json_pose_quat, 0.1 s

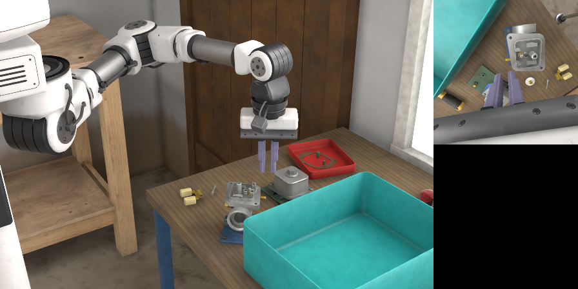R 646 -135 148, -1 0 -100, -82 57 1, 11. Base. Camera 25 -997 758, 44 76 -47, 86 -52 -3
{"arm": {"position": [0.646, -0.135, 0.148], "rotation": [0.004, 0.462, -0.887, -0.004], "gripper": 0.011}, "base": [0.000, 0.000, 0.000]}

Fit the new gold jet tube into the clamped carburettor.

{"arm": {"position": [0.698, -0.141, 0.130], "rotation": [0.000, 0.528, -0.849, -0.005]}}
